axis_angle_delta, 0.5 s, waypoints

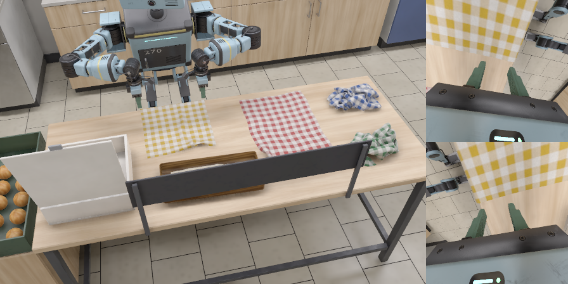R 465 -161 102, 0 1 -100, 100 0 0, 46. L 463 161 102, 0 0 -100, -100 0 0, 46. Base. Camera 2067 -54 1386, -69 11 -71, 19 98 -3

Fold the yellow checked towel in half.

right position: 8.7 1.4 -7.1; rotation: 0.00 0.09 1.00 0.5
left position: 8.0 -0.6 -7.3; rotation: 0.34 -0.25 0.91 1.1
